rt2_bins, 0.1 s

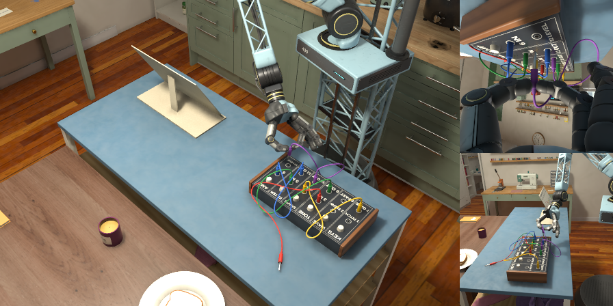R 505 291 145, 19 79 -58, -97 24 1, 5, tips 0 -19 158, 30 94 176, 0 10 160, -30 94 176. Base. Camera 1332 1197 1325, -38 -60 -70, -84 54 0

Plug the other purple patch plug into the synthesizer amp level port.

0 128 128 126 129 128 128 255 128 127 129 128 128 128 128 130 129 128 128 128 128 128 128
